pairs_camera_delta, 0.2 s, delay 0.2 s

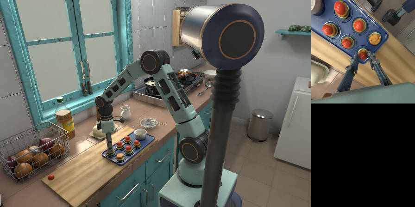R -249 238 1106, 0 91 42, 31 40 -86, 33. Base. Camera 750, 0 -91 -42

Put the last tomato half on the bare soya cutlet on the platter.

position x=-17 y=-20 z=-21 grip=+6 | base forward=+0 left=+0 turn_left=+0.0
